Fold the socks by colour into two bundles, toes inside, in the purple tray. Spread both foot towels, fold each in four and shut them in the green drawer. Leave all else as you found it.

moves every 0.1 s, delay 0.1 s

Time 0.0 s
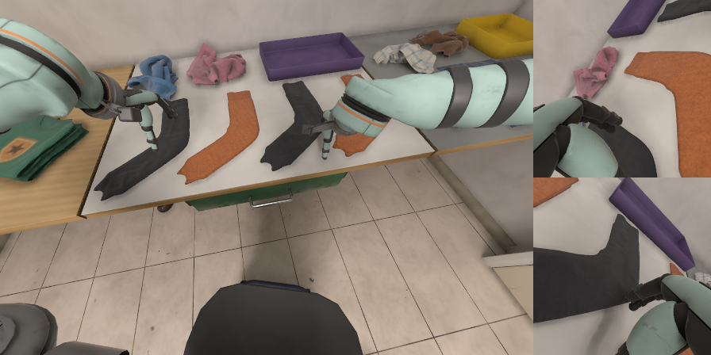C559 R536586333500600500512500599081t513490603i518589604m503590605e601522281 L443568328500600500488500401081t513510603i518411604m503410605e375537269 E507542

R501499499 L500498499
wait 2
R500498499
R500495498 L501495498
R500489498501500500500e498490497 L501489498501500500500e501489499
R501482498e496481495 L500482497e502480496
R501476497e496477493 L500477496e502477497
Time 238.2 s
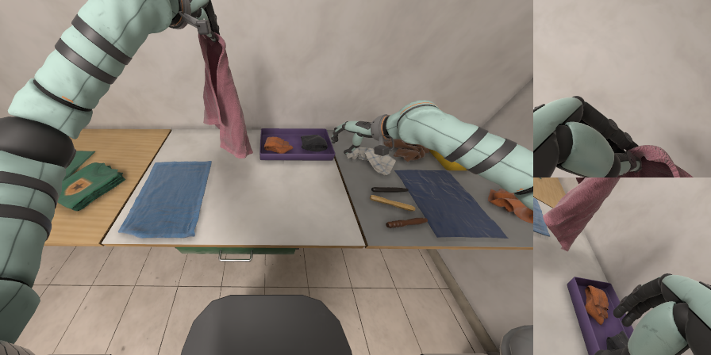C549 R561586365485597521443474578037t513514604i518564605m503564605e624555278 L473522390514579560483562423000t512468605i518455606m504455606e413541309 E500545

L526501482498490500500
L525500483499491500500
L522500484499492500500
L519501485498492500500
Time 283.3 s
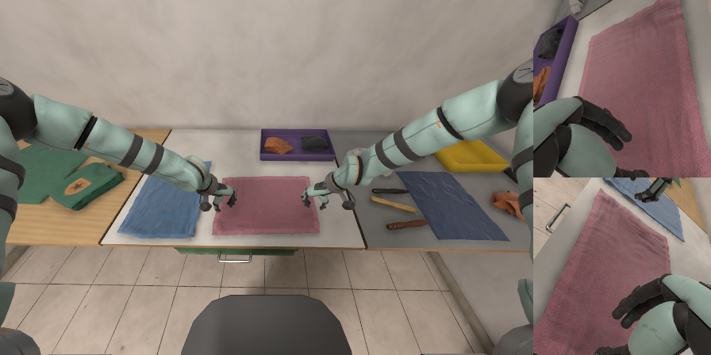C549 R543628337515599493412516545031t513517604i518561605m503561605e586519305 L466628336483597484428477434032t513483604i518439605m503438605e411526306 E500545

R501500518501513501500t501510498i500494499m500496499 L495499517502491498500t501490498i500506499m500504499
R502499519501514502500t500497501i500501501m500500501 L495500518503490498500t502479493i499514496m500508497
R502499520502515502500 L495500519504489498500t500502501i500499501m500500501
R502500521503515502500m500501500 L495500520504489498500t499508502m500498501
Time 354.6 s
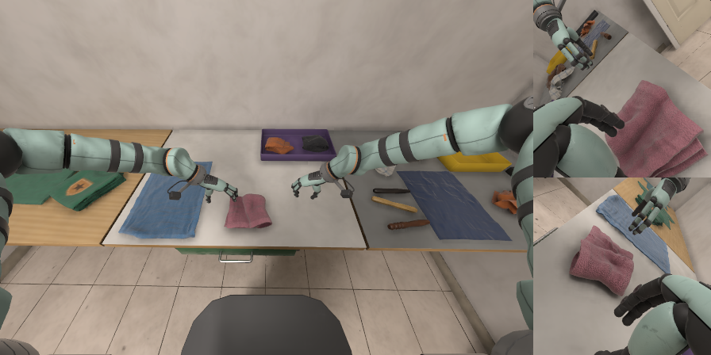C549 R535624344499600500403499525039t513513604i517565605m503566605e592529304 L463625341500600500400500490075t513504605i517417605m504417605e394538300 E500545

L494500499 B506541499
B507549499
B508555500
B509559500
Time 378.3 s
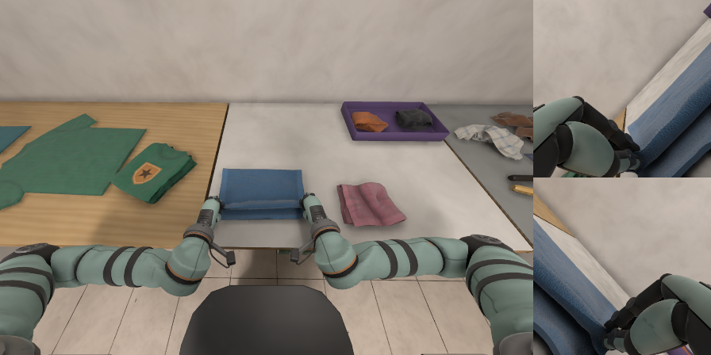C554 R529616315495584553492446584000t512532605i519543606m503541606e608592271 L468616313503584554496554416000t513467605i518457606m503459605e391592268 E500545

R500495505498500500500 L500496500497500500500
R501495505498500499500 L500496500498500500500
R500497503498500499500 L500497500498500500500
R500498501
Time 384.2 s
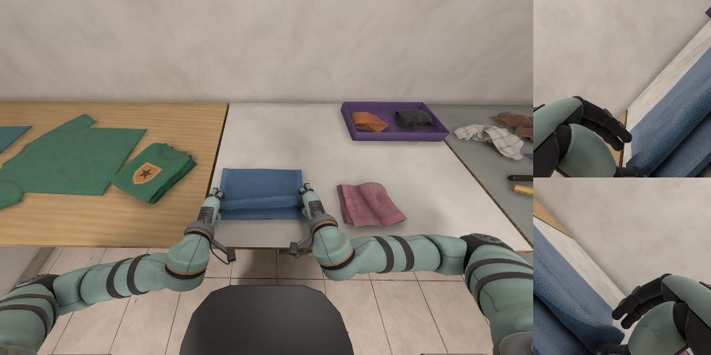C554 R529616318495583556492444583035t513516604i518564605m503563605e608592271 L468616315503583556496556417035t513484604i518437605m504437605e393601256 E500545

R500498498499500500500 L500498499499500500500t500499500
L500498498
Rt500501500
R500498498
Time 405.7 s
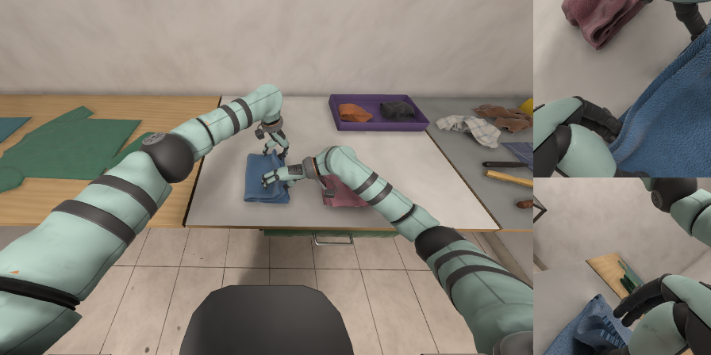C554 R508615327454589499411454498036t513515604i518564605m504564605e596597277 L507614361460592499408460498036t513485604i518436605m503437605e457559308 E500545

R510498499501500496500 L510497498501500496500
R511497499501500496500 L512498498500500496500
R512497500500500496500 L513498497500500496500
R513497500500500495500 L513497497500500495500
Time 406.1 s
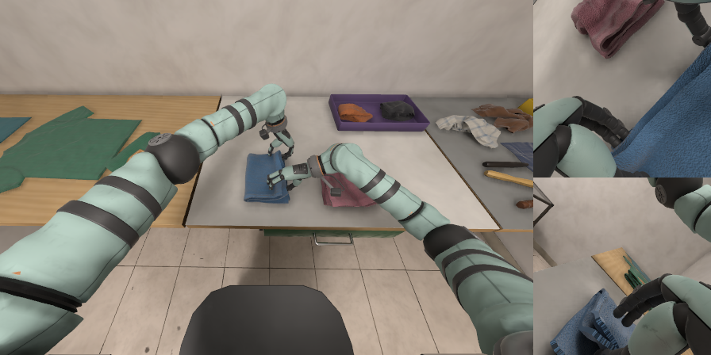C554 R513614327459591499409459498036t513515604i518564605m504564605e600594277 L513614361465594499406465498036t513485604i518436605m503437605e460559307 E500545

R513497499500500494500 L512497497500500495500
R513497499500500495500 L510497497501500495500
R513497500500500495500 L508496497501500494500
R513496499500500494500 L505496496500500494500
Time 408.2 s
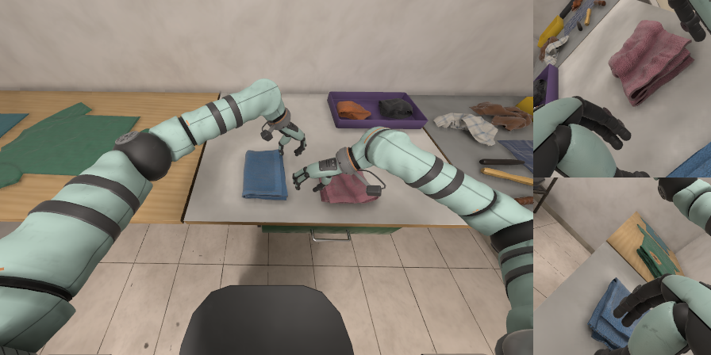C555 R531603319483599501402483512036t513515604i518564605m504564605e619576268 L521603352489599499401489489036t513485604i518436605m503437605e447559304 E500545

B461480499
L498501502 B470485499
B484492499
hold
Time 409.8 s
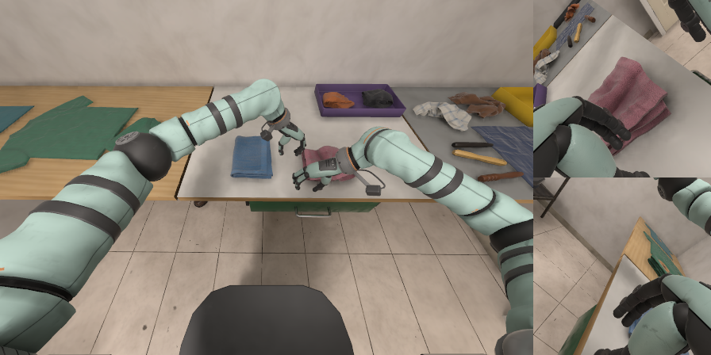C554 R530603320483598502402482512036t515516605i518565605m504564605e616577274 L521603354489599499401489489036t513485604i518436605m503437605e445560309 E500545

Rt540549473i504545483m500550491
Rt517556462i504537478m500548483
Rt492547466i502520484m500534480
Rt488527479i501508493m500513490
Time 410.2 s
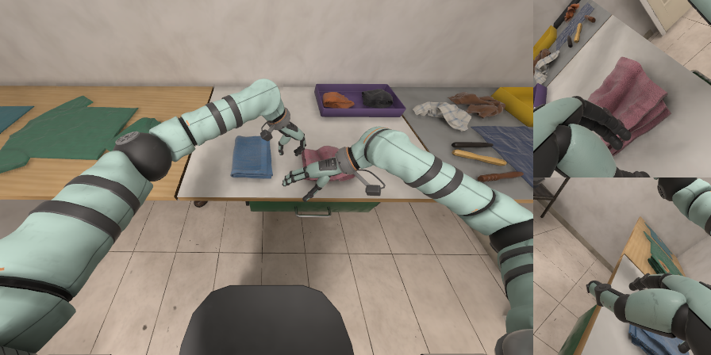C554 R530603320483598502402482512034t561568576i522614588m503616597e616577274 L521603354489599499401489489036t513485604i518436605m503437605e445560309 E500545

Rt494510492i500498501m500503498
Rt498502498i499483510m500490507
Rt502498502i498464510m501470511
Rt502496504i498457502m501455505
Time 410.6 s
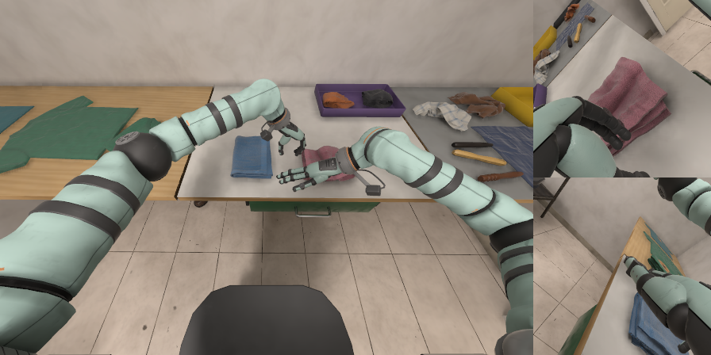C554 R530603320483598502402482512015t550586563i522608591m503619595e616577274 L521603354489599499401489489036t513485604i518436605m503437605e445560309 E500545

Rt504495503i498466495m501460498
Rm500474492
hold
Rt501499501i500499499
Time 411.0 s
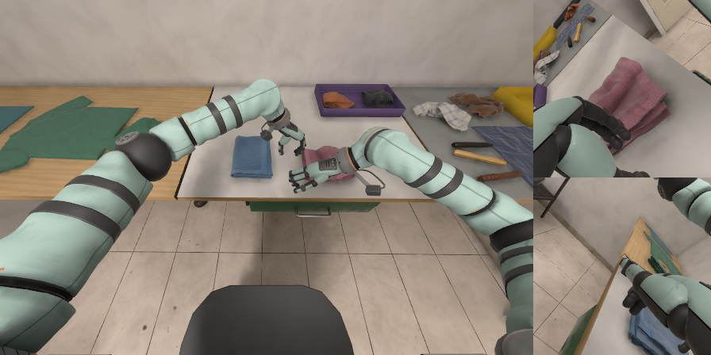C554 R530603320483598502402482512000t553581566i519568589m504573595e616577274 L521603354489599499401489489036t513485604i518436605m503437605e445560309 E500545

hold
B500505500
B499518500
B498533500
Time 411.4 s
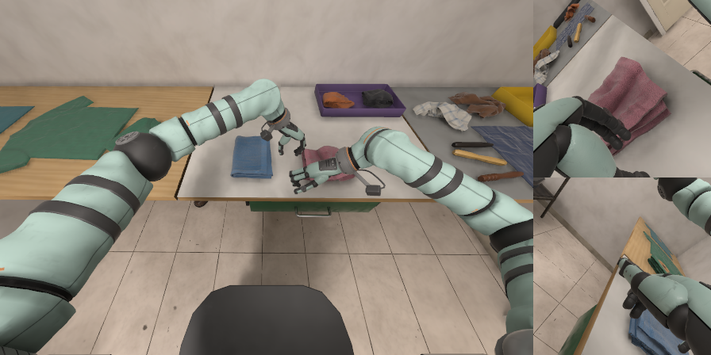C554 R530603320482598502402482512000t554580567i519568588m504571593e613577274 L520603354489599499401489489036t513485604i518436605m503437605e441560309 E500545

B498542500
B499542500
B499533500
B499518499
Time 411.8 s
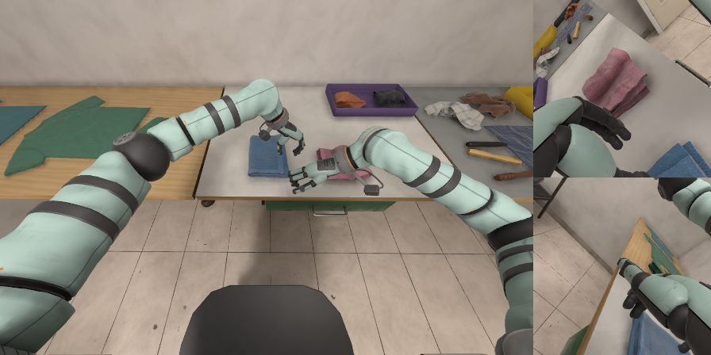C554 R531603320483599502402483512000t554580567i519568588m504571593e617577274 L521603354490600499401490489036t513485604i518436605m503437605e445560309 E500545

hold
hold
hold
hold
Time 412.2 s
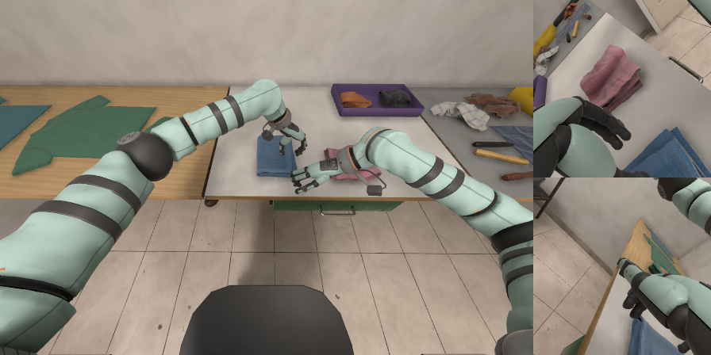C554 R530603320482598502402482512000t554580567i519568588m504571593e615577274 L521603354489599499401489489036t513485604i518436605m503437605e444560309 E500545

hold
hold
hold
hold
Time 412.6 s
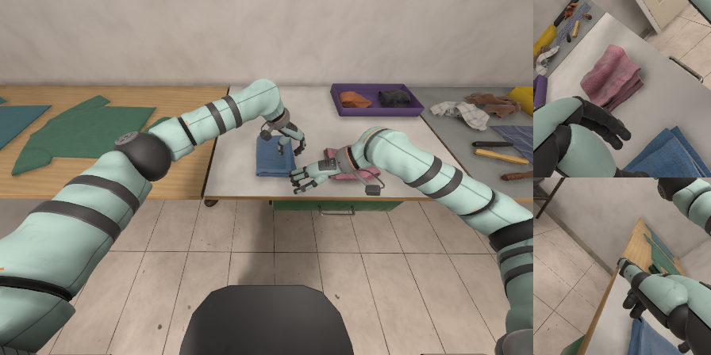C554 R530603320483598502402483512000t554580567i519568588m504571593e617577274 L521603354490599499401490489036t513485604i518436605m503437605e445560309 E500545

R505501495500504502500
R508503491501509503500
R510504488501512504500
R512506486501514504500
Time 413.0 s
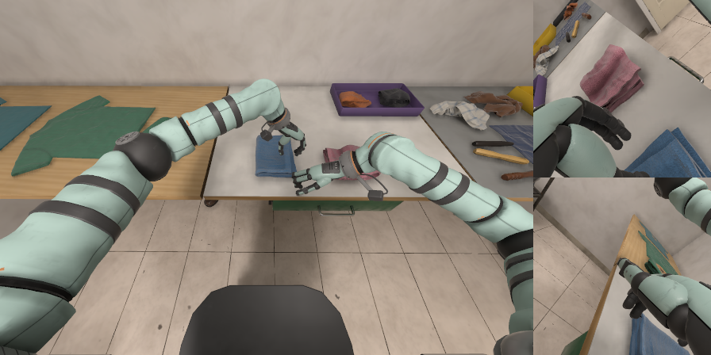C554 R533604318480598505404479520000t554580567i519568588m504571593e621578266 L521603354489599499401489489036t513485604i518436605m503437605e445560309 E500545

R513506485501515505500
R514507486502515505500
R515508486503515505500
R514508486503516505500
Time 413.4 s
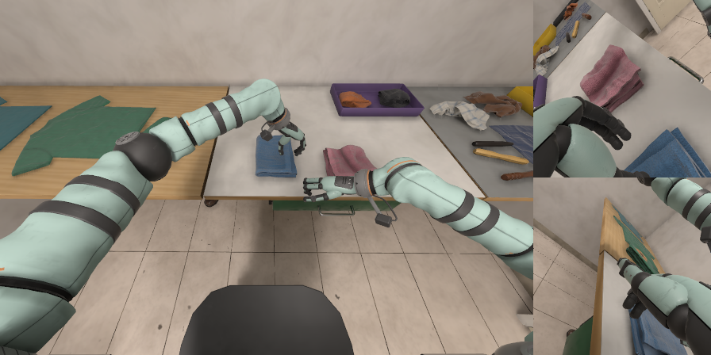C554 R539608313474596512413471541000t554580567i519568588m504571593e627580250 L521603354489599499401489489036t513485604i518436605m503437605e445560309 E500545

R513508488503516505500
R513509490504515506500e498517459
R513511491505514506500e493520457
R513512492505513505500e489520457
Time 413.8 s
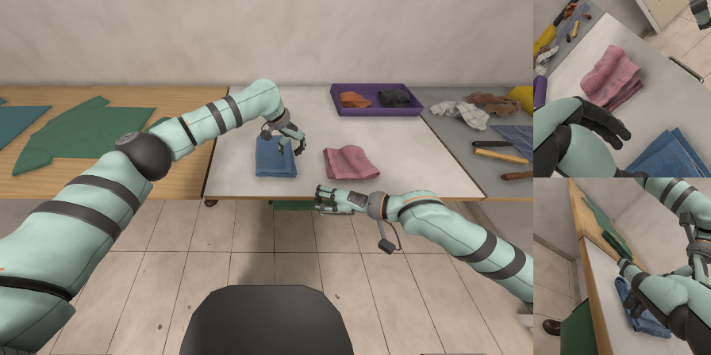C554 R545612308470592524428461558000t554580567i519568588m504571593e627586231 L521603354489599499401489489036t513485604i518436605m503437605e445560309 E500545

R514513493506513506500
R515515493506514506500
R515516493507514506500
R514516494508514506500
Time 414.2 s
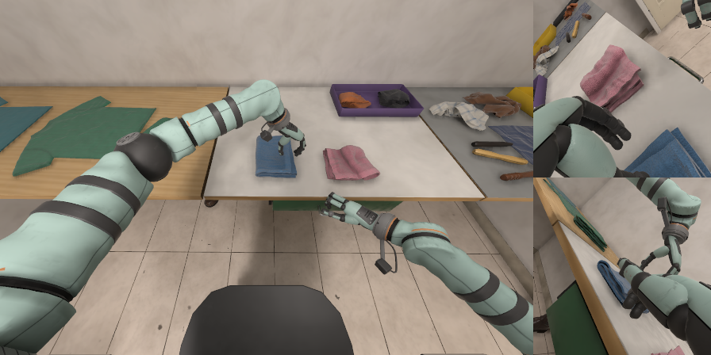C554 R552619306468586538446450567000t554580567i519568588m504571593e619594211 L521603354489599499401489489036t513485604i518436605m503437605e445560309 E500545

R513518494509514505500
R513518495509514505500
R512518495509513505500
R511519496510513504500
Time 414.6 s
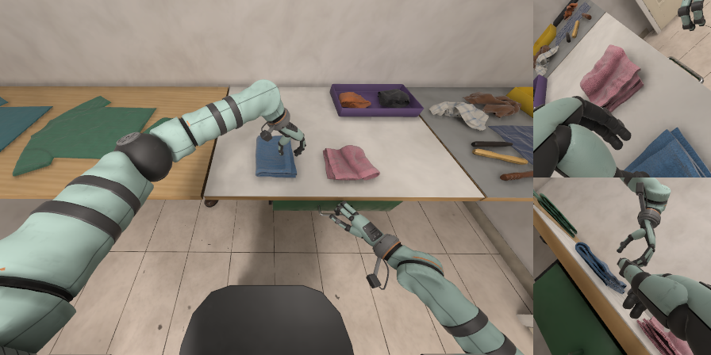C554 R559627305471577556465437569000t554580567i519568588m504571593e608599197 L521603354489599499401489489036t513485604i518436605m503437605e445560309 E500545

R509518497510512503500
R507517497509512503500
R505518499509512503500
R503518503510512502500
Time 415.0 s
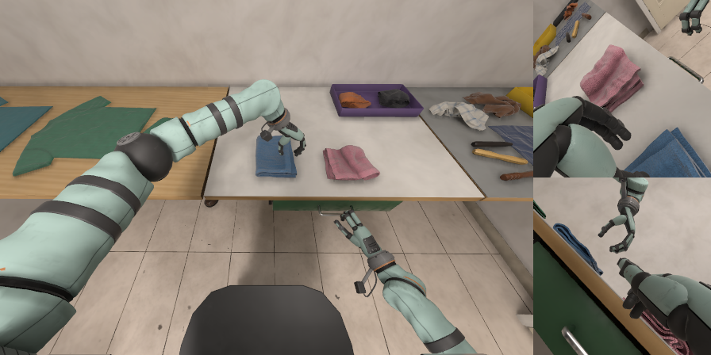C554 R563636304479566572482425564000t554580567i519568588m504571593e598603192 L521603354489599499401489489036t513485604i518436605m503437605e445560309 E500545

R502518507511512502500
R502518509511511502500
R502517511510510501500
R502516511509510501500
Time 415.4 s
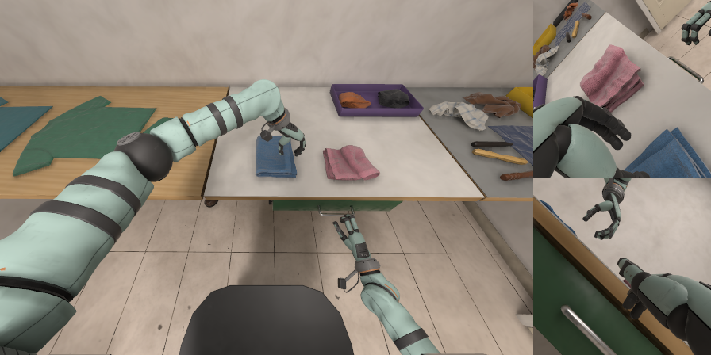C554 R565644308490553584494415553000t554580567i519568588m504571593e588611196 L521603354489599499401489489036t513485604i518436605m503437605e445560309 E500545

R501515510508509500500
R500512508507508500500
R499506504504505500500
hold
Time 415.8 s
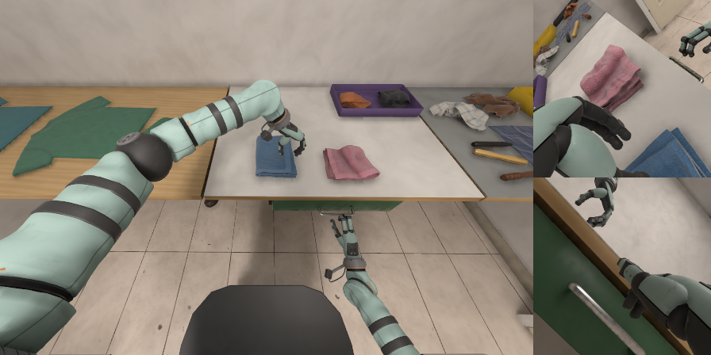C554 R566650312501542591501409542000t554580567i519568588m504571593e580616202 L521603354489599499401489489036t513485604i518436605m503437605e445560309 E500545

hold
hold
R500498505
R500498510
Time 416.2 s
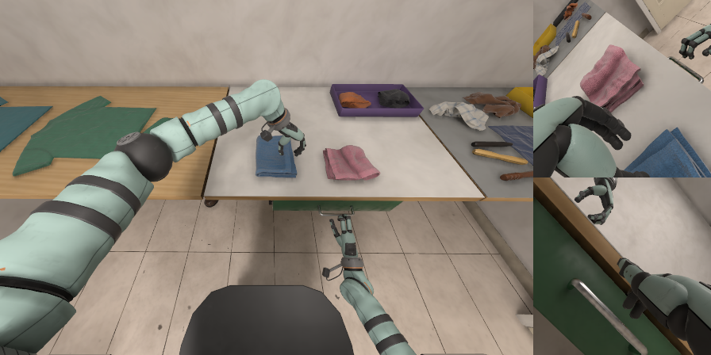C554 R566650313502542591501409542000t554580567i519568588m504571593e580617202 L521603354489599499401489489036t513485604i518436605m503437605e445560310 E500545

R499499512
R499499513
R500498512
R500498510
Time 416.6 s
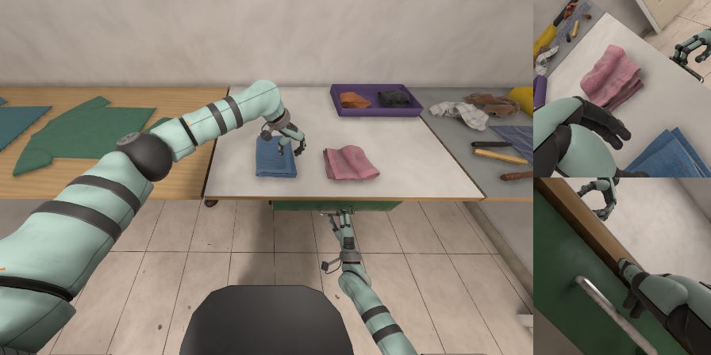C554 R566650319502542591501409542000t554580567i519568588m504571593e580618207 L521603354489599499401489489036t513485604i518436605m503437605e445560309 E500545

R499500507
R499501505
R500502503
R500504502
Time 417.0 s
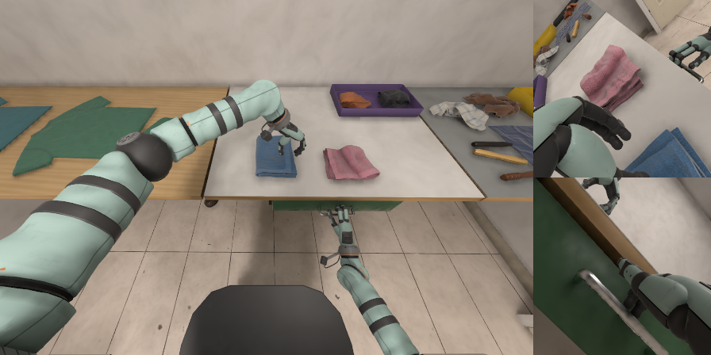C554 R566651322502542591501409542000t554580567i519568588m504571593e579619210 L521603354489599499401489489036t513485604i518436605m503437605e445560309 E500545

R499505501
R499505499
R500506499
R500507499
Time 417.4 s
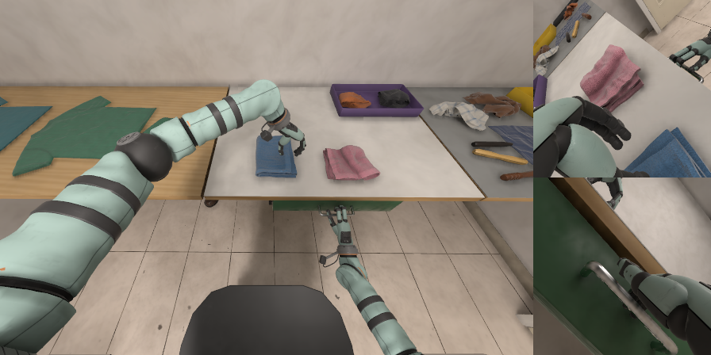C554 R566654322502542591501409542000t554580567i519568588m504571593e579620212 L521603354489599499401489489036t513485604i518436605m503437605e445560309 E500545

R499506499
R499505499
hold
hold
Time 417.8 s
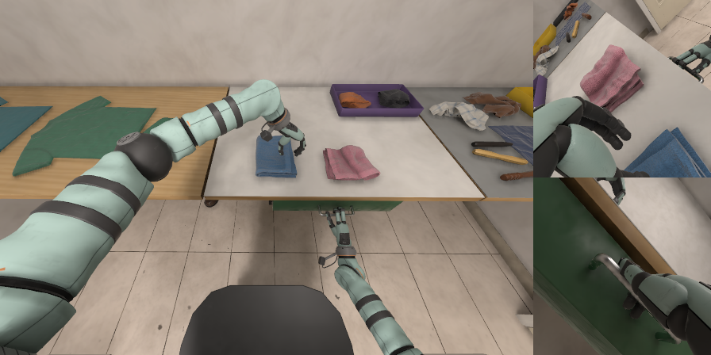C554 R566657322502542591501409542000t553582566i519568588m504571593e579620213 L521603354489599499401489489036t513485604i518436605m503437605e445560309 E500545

R500500500t502498502
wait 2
R500500498t502497503
R500500496
R499499494
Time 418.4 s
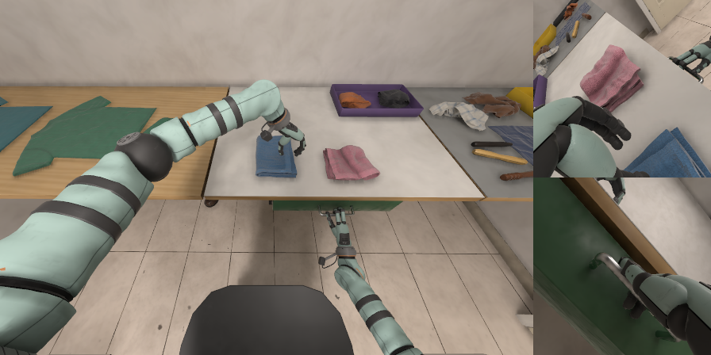C554 R566657322501542591501409542000t554581566i519568588m504571593e579620213 L521603354489599499401489489036t513485604i518436605m503437605e445560310 E500545

R499499493t502497502
R500499492
R500499490t501498501
R499498488i500498499
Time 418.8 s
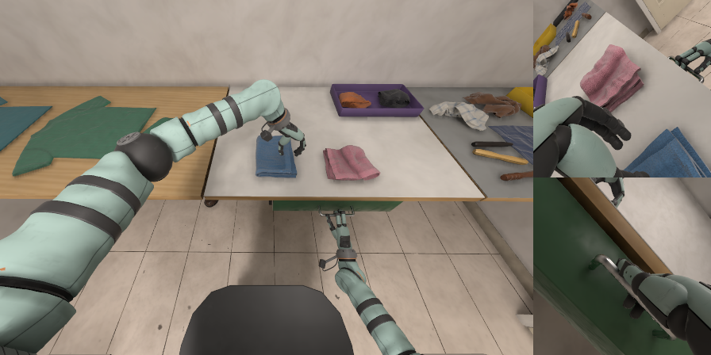C554 R566657319502543590501410543000t555579568i520570589m504571593e579619210 L521603354489599499401489489036t513485604i518436605m503437605e445560309 E500545

R499498487i500496498
R499498486
R499498487t501499500i500495497
R499499488
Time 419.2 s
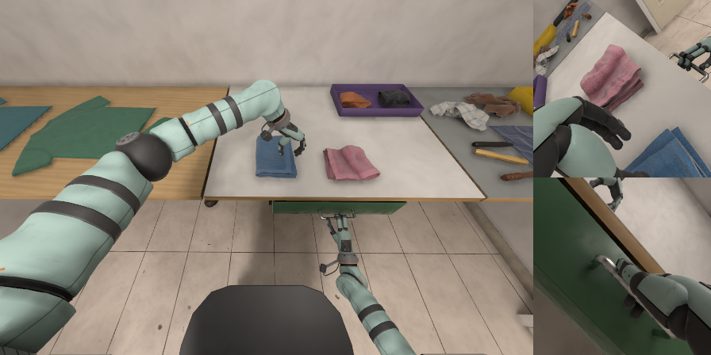C554 R566657315502543590501410543000t555579568i520569589m504571593e579618206 L521603354489599499401489489036t513485604i518436605m503437605e445560309 E500545

R499499490t501500500
R499499491
R499499491
R499499492t500500501
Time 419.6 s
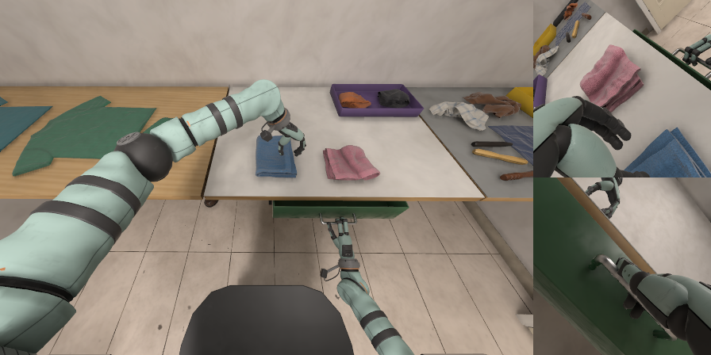C554 R566657312501543590501410543000t555580567i520568587m504571593e579617204 L521603354489599499401489489036t513485604i518436605m503437605e445560309 E500545

R500499493
R500499495i500497500
hold
R499499498
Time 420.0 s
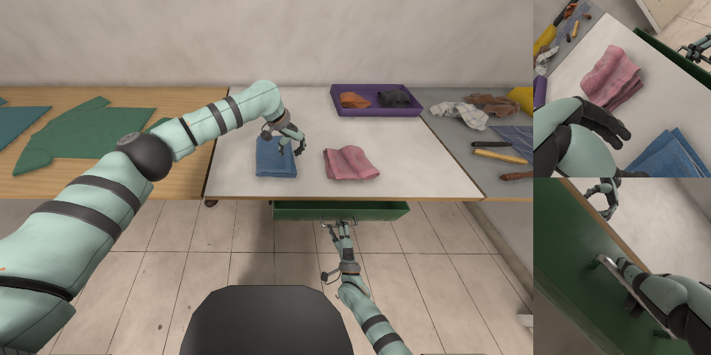C554 R566657310502543590501410543000t555580567i520568588m504571593e580617203 L521603354489599499401489489036t513485604i518436605m503437605e445560309 E500545

Rt501499501
R499499497
R499499493
R499499488t499500500i499497500
R499499484t500499500
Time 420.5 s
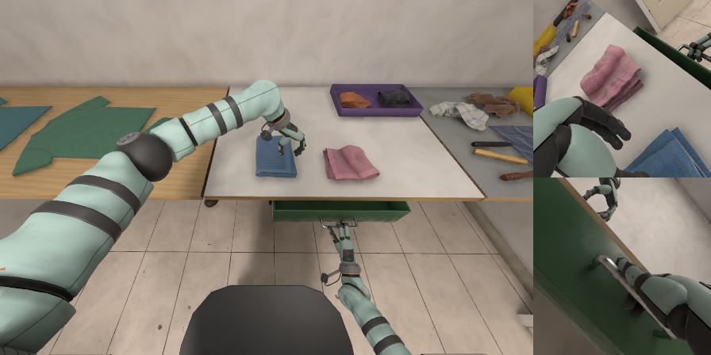C554 R566657308502543590501410543000t555580567i519568588m504571593e580616201 L521603354489599499401489489036t513485604i518436605m503437605e445560309 E500545

R499499481
R500499480t500499500
R500499479i500497499
R499499478t499500500
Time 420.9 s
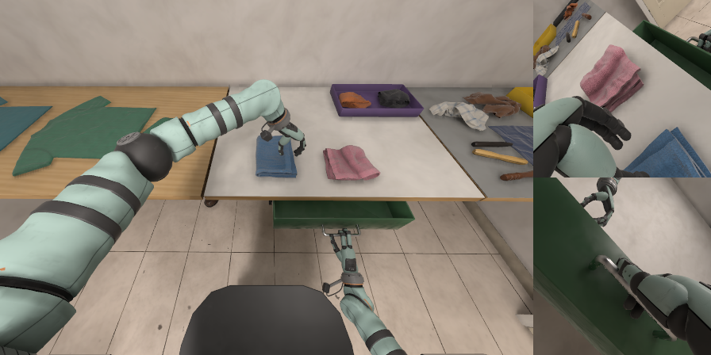C554 R566657300502543590501410543000t554580567i519568588m504571593e580614196 L521603354489599499401489489036t513485604i518436605m503437605e445560309 E500545

R499499477
R500499477i501497499
R500499477
R499499477t501500500
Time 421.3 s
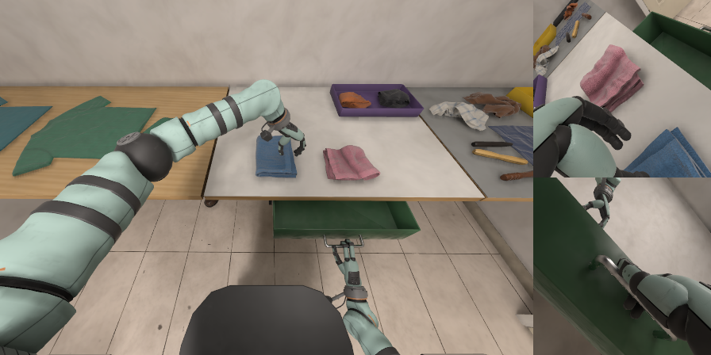C554 R565657291502543590501410543000t554580567i519567588m504571593e580611190 L521603354489599499401489489036t513485604i518436605m503437605e445560309 E500545

R499499477t499501500e503493489
R499499478t500501500e503493490
R499499479e501494491
R499499480i500498500
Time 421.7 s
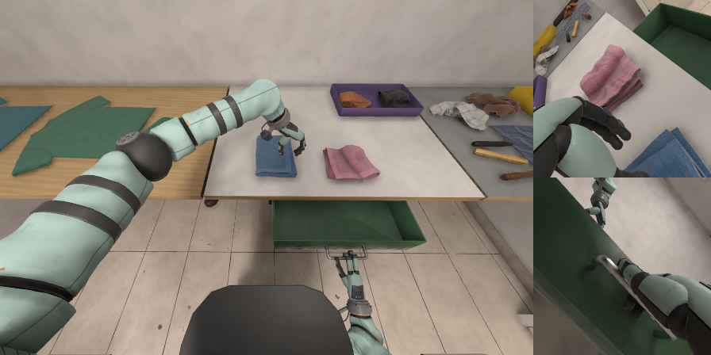C554 R565657282502543590501410543000t554581567i520567588m504571593e580607185 L521603354489599499401489489036t513485604i518436605m503437605e445560309 E500545

R499499481
R498499483
R498499486
R499499490
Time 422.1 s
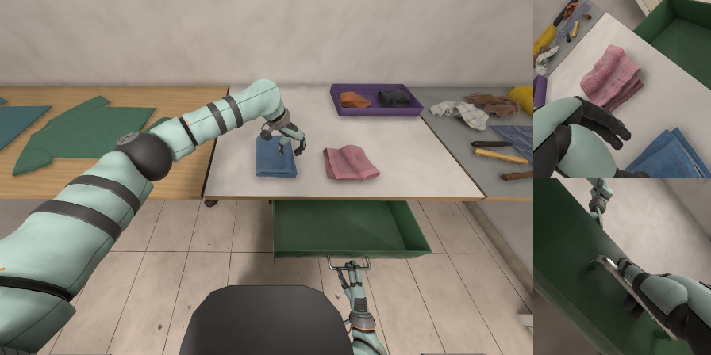C554 R565657276502543590501410543000t554581567i519568588m504571593e580605181 L521603354489599499401489489036t513485604i518436605m503437605e445560309 E500545

hold
R499499498
hold
R499499498
R499499496
R499499493i500498499
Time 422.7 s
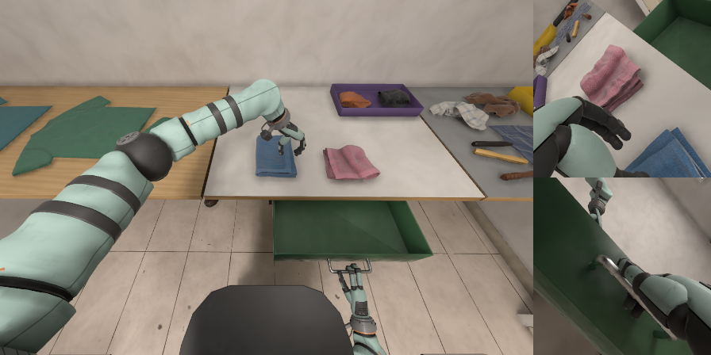C554 R565657275502543590501410543000t554581567i519568588m504571593e580604181 L521603354489599499401489489036t513485604i518436605m503437605e445560309 E500545

R499499490
R499499489
R499499489
R499499489
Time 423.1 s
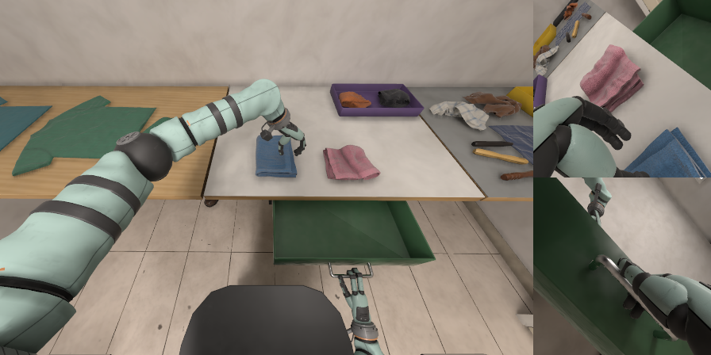C554 R565657271502543590501410543000t554581567i519568588m504571593e580603179 L521603354489599499401489489036t513485604i518436605m503437605e445560309 E500545

R499499489
R499499489
R499499490
R499499491
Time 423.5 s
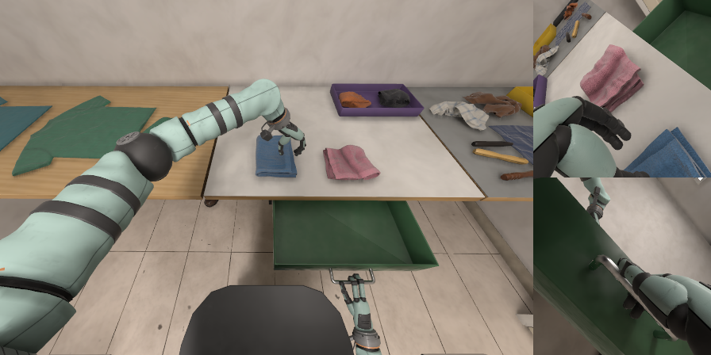C554 R565657267502543590501410543000t554581567i519568588m504571593e580601177 L521603354489599499401489489036t513485604i518436605m503437605e445560309 E500545

hold
hold
hold
R499499496i500497500
R499498493
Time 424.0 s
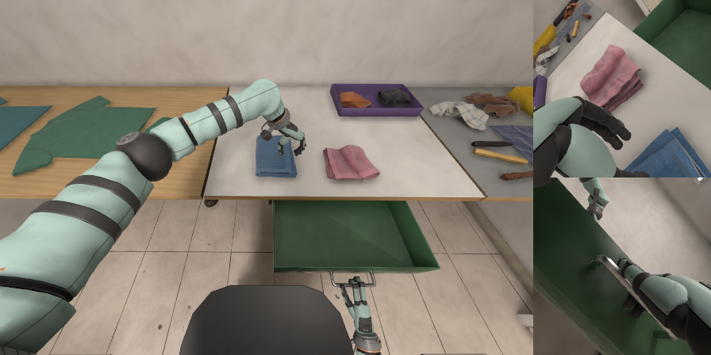C554 R565657266502543590501410543000t554581567i519568588m504571593e580601177 L521603354489599499401489489036t513485604i518436605m503437605e445560309 E500545

R499498491
R499499491
R499499490
R499499490i500498499
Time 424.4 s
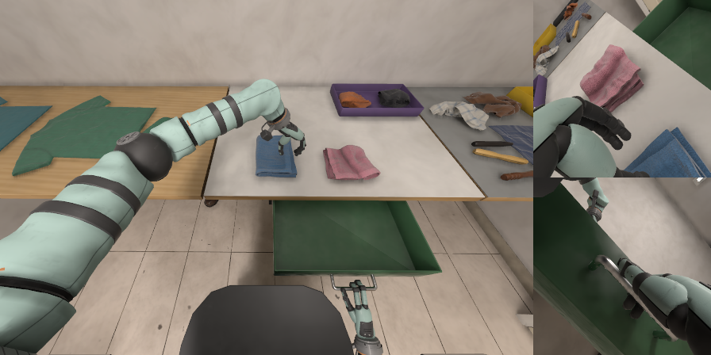C554 R565657264502543590501410543000t554581567i519567588m504571593e580600175 L521603354489599499401489489036t513485604i518436605m503437605e445560309 E500545

R499499490
R499499490
R499499491
R499499493
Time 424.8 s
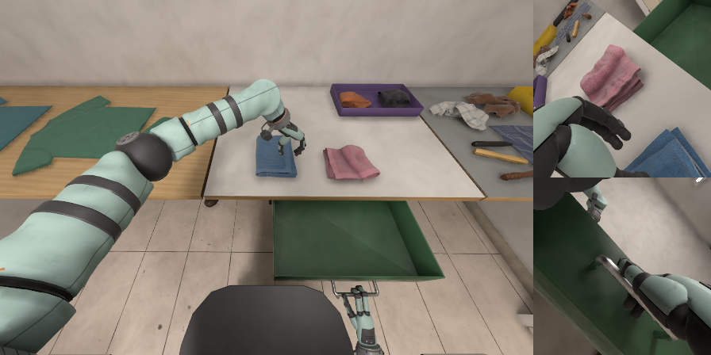C554 R565657260502543590501410543000t554581567i519567588m504571593e580598174 L521603354489599499401489489036t513485604i518436605m503437605e445560309 E500545

R499499495
hold
hold
hold
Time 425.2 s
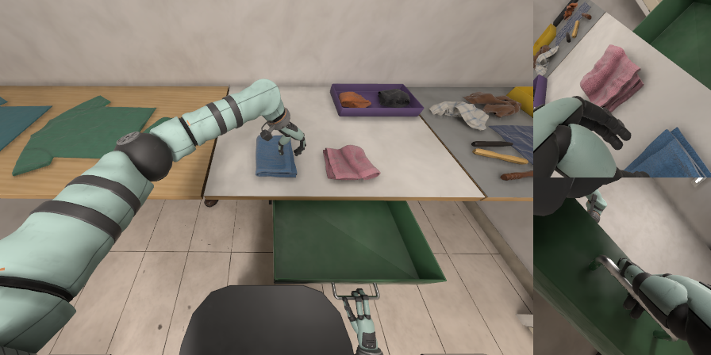C554 R565657259502543590501410543000t554581567i519567588m504571593e579598174 L521603354489599499401489489036t513485604i518436605m503437605e445560309 E500545

R499499496
R499499494
R499499492i501498500
R499499492
R499499492
